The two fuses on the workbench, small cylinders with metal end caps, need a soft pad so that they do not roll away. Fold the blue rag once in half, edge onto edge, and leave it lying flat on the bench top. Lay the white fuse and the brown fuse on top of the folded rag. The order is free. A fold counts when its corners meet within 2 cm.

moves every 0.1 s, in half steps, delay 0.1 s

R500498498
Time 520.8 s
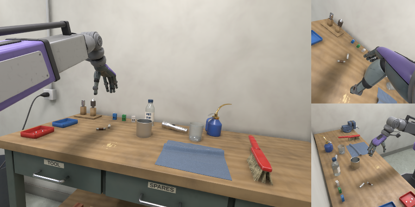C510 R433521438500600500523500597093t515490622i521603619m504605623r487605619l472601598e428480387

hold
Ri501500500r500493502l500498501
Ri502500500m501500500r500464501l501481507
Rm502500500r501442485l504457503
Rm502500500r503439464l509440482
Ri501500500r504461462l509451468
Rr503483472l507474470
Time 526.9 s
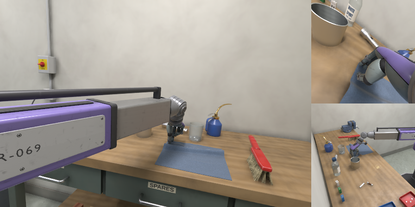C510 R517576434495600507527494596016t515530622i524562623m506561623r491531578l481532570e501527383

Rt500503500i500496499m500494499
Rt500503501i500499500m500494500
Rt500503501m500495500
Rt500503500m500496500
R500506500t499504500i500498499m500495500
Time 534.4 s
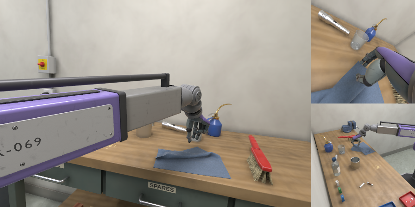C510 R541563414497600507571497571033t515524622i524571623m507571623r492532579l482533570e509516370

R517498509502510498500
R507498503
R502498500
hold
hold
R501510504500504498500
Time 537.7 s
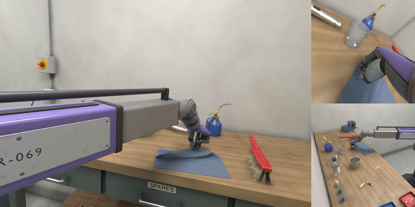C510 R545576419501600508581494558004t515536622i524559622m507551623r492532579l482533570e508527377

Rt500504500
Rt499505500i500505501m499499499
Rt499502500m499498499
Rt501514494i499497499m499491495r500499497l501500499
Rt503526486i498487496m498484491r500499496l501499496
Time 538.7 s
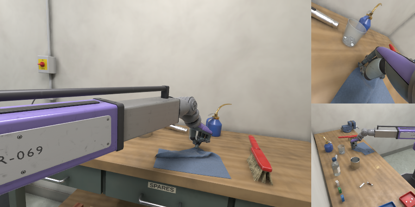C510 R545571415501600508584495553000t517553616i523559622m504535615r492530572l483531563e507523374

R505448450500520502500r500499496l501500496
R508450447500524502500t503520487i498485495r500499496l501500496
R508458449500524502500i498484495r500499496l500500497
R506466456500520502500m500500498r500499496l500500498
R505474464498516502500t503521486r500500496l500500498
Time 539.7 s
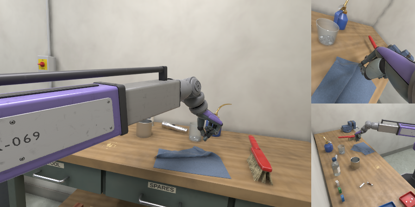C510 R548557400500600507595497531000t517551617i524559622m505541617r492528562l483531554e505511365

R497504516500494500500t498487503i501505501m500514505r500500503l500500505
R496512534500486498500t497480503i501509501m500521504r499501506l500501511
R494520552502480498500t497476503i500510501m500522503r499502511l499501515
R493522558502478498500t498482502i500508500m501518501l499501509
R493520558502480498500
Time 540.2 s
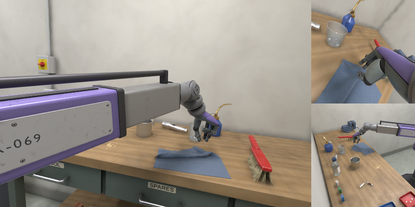C510 R547561410500600508590496543028t514526621i524571624m505567623r492530573l482531566e507515371

R495518550501482496500t500497500r500501503l500501502
R497514538500486498500i499500500r500501503l500501502
R497508528502490498500t501500500r500501503l500501502
R497504514502494500500r500501502l500501502
Rt501501501i500499500l501500503
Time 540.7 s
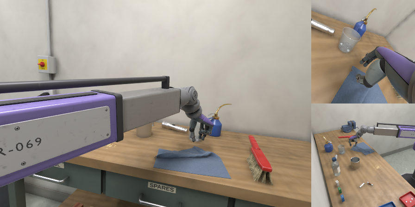C510 R546565419501600508585495553034t515523621i523572623m506571623r492531577l481532568e508518378

hold
Rl500500501
Rl500500501
R498506498
R496522497
R496536497
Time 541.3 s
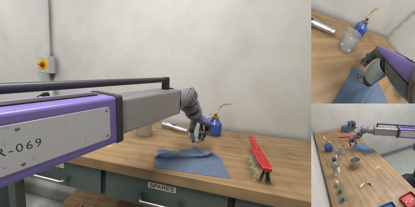C510 R546567419500600509585495553032t515524622i524571623m506571623r492532578l482532571e508520377

R496540497500500498500
R496536497
R498528498
R500516498
R500506498
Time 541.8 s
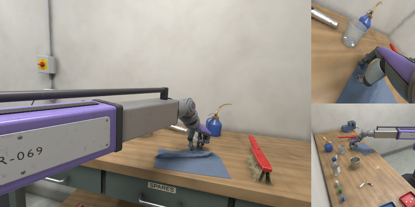C510 R545575419501600509585494553032t515524622i524571623m506571623r492532578l482532571e507527377

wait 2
R498504500t500503500i500494499m500497500
Rt500504500i500492499m500496500
R496506497t500504500i500493500
Rt500504500m500496500
R496508497i500497500m500496500
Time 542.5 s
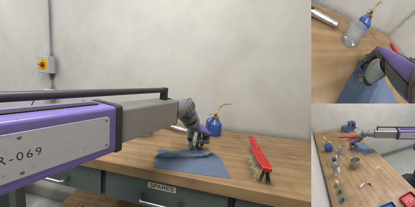C510 R544575418501600509585495553023t515528622i524564623m506568623r492532578l482532571e506527377

Rt500503500i500495499m500496500
R498508498i500495499m500496501
Rt500502501i500496499m500496500
R500506500i500499500m500495500
Rt499502501m500495500
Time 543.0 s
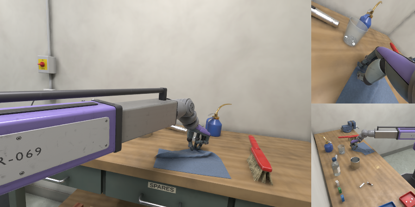C510 R544576418501600509585495553013t516532621i524558622m506562623r492532578l482532571e506527376

R502504500t499503500m500495500
Rt500504500i500497499m500495500
Rt500504500i500495499m500495500
R500502498t500503501m500495500
Rt500503500m500495500
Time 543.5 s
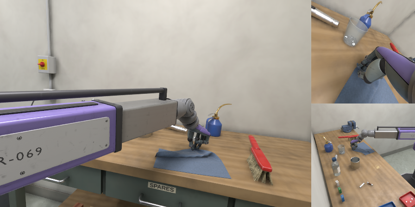C510 R544576418501600509585494553003t516537621i524555621m506554623r492532578l482532571e506527376

Rt499504500i500496499m500495500
Rt499504500i500495499m500496500
Rt499505500
Rt500508498i499496499m500495498
Rt502522490i496490496m498487493r500499496l501500497
Rt504534480i494484492m497481488l502499496
Rt505537477i494482491m496479487r500499496
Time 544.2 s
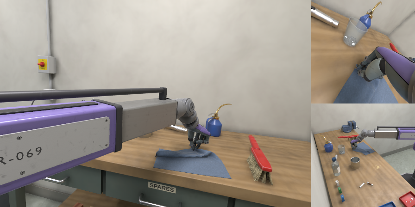C510 R544575418501600509585494553000t516539623i524551620m508550624r492531576l482532568e506527376

R500504500r500499496l502499496
Rr500499496l501499496
Rt505537478r500499496l501499496
R501500496502502500500r500499496l501499496
R502490488502504502500i493482491r500499496l501500496
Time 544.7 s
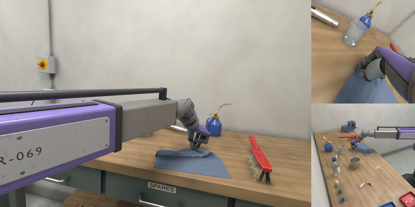C510 R544575418501600509585494553000t516539622i525551620m506549623r492530571l483530562e506527376

R504476478500508502500r500499496
R504460470500510500500r500499496
R506450460500514500500r500499496l500501498
R507450452500518502500r500500496
R507452451500520502500
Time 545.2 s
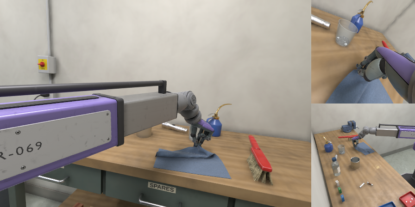C510 R546566410501600509590495543000t516540622i525551620m506549623r492528566l483531557e505519371

R507458451498520502500
R506464456498518502500r499500498
R507472465500516502500
R505480474500512502500
R501490486
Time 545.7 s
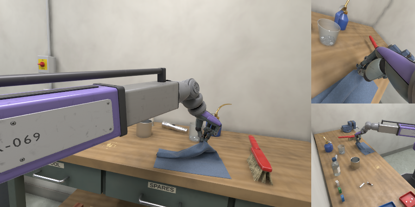C510 R547558400501600509596497529000t516540622i525551620m506549623r492528565l483531557e505512365

hold
hold
hold
hold
R503508484500508500500
R506518469500514502500
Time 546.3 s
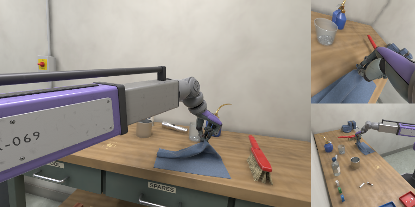C510 R547558399501600508596497528000t516540622i525551620m506549623r492528565l483531557e504512365

R507528454500520502500
R508536447498524502500
R508540447498524502500
R509540453500518502500
R507536461500514502500
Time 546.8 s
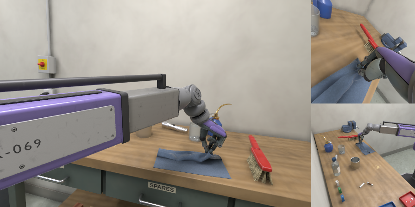C510 R550567387500600507600499510000t516540622i525551620m506548623r492528565l483531557e505520358

R506530469498510502500
R502524478498508500500
R501516484500506500500m497481488
R500508490t503526486i496490496m498490493r500501502l500500502
R501502496t500503496i499506501m501511501r500500503l500501509
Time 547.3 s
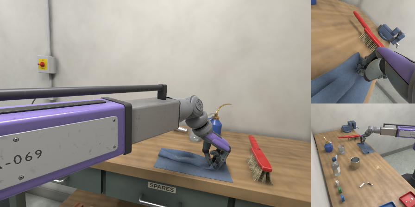C510 R551573381500600507600500502000t516540622i525551620m506549623r492528565l483531557e505524355

Rt499486500i499516503m500516499r500501509
Rt498483500i499518502m500520500l500501511
Rt499483501i499516501m498517499l500501507
Rt500493501i499507500m499508500r500501503
Rt500498500r500501503
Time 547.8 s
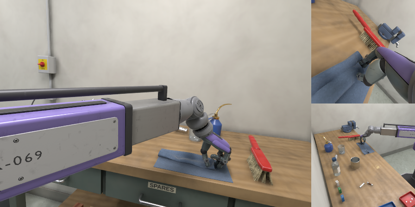C510 R551574381500600507600500502032t515524622i524570623m507571623r492530575l482532568e505524355

Rl500501502
Rr499501502
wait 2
R500496498
hold
R498494500
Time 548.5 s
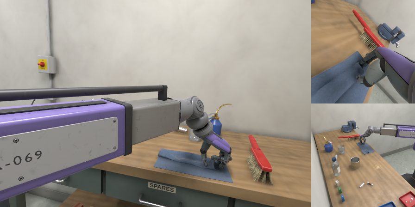C510 R551573381500600507600500502033t515524622i523571623m506571623r491531578l481533570e505524355

R498492500
R500490500t500501500i500498500m500498500
R500480498500498500500t500503500i500497500r500500499
R500468500500494502500t501510498i500493499m500495499r500499497l501499498
R504470503497486504500t500501500i500499500m500499500r500500499l501500501
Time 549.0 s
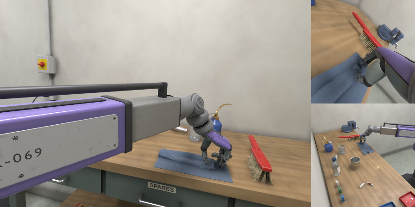C510 R551569381499600507600500504027t515527621i523568623m506569623r491531578l481532570e505520355

R505482505497478504500
R509490506497470506500
R509492508495466507500
R511494508495464507500
R508494510497464507500
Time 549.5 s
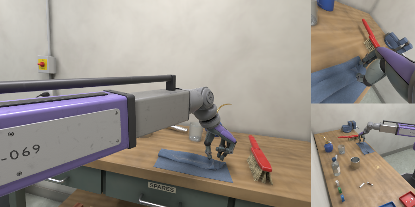C510 R553566383493600501595506530028t515526622i523569623m506569623r491531578l482532570e512517353

R509494508497464507500
R509496508495462507500
R509496508495462507500
R510494510497464507500
R510494510497464507500
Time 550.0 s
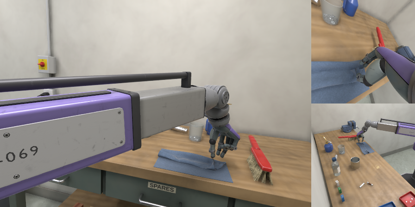C510 R555565385487599493579514559028t515526622i523569623m506569623r491531578l482532571e522514353

R508494510495464507500
R508496510495464507500
R509496508497464507500
R509494508497466507500
R507494507495468507500
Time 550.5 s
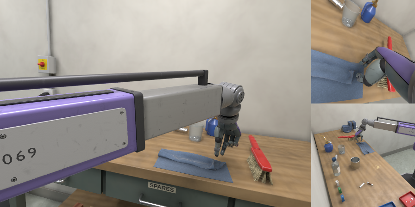C510 R557565387485598484555522580028t515526622i523569623m506569623r491531578l482532571e533512355

R505496507495472505500
R505496507497474506500
R505496505497478506500
R503496505497484504500
R502496502500488502500
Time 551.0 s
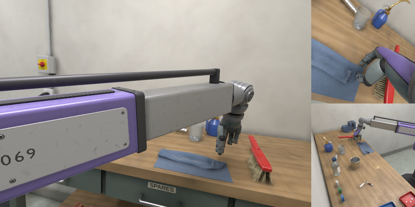C510 R559564389485596477535527590028t515526622i523569623m506569623r491531578l482532571e540511359

R502496502500490502500
hold
hold
hold
R493502495500494500500
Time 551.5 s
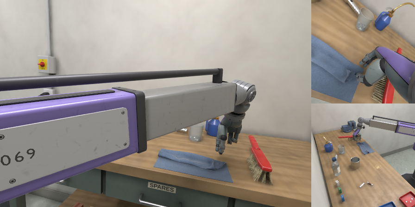C510 R559564389485596476531527591028t515526622i523569623m506569623r491531578l482532571e541511360

R487508491500488500500
R482512488500482500500
R480514488500480500500
R483522491500484500500
R487530493500488500500
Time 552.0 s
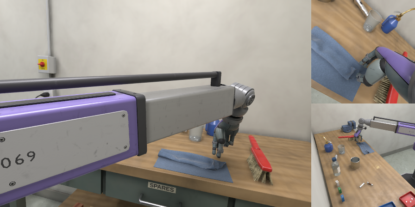C510 R555568387488596474518527594028t515526622i523569623m506569623r491531578l482532571e540514358

R493530497
R495522495500496500500
R499510485
R501504472
R504500460
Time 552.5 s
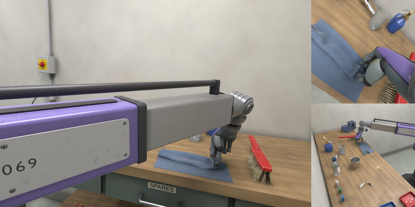C510 R555573384489596474514528595028t515526622i523569623m506569623r491531578l482532571e539519355

R504498456
R503498454
R503498454
R504492456
R503484462
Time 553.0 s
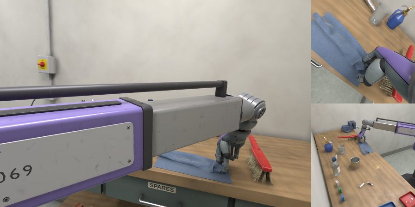C510 R556573372489596474514527595028t515526622i523569623m506569623r491531578l482532571e540518345

R501472472
R497462485
R483462503500502500500
R466472518500504500500
R447484535500506500500
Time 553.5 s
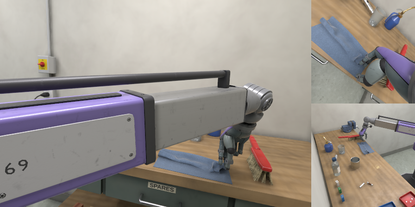C510 R553565370489596474516527595028t515526622i523569623m506569623r491531578l482532571e537512343

R433492544500506500500
R421496550500508502500
R417498553500508502500
R414498555500508500500
R414498555500510500500
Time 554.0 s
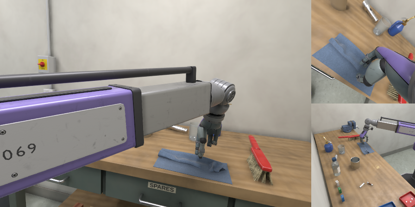C510 R533564384487596475522528593028t515526622i523569623m506569623r491531578l482532571e518511353

R419498550500508500500
R426498545502508500500
R435498541502506500500
R444498536500506502500
R454500530
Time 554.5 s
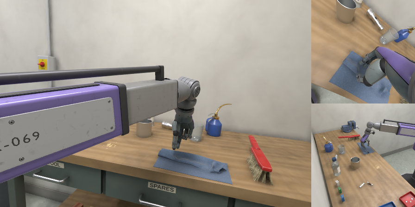C510 R515564395485596475528528592028t515526622i523569623m506569623r491531578l482532571e501511362

R461500523500504500500
R468498518502504500500
R475496514
R487498506
hold
